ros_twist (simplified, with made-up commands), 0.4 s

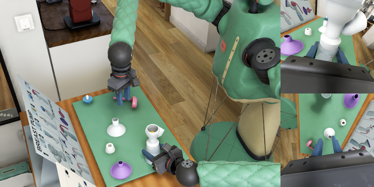R 719 295 208, 0 0 -100, 79 62 0, 30. L 646 440 64, 39 -88 -27, -91 -40 -1, 54. Camera 855 1265 1041, -16 -76 -64, -97 22 -2

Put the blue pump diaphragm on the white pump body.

right_twist: {linear: {x: 0.123, y: -0.235, z: -0.040}, angular: {x: 0.00, y: 0.00, z: 0.00}}
right_gripper: {position: 0.030}
left_twist: {linear: {x: 0.000, y: 0.000, z: 0.000}, angular: {x: 0.00, y: 0.00, z: 0.00}}
left_gripper: {position: 0.044}
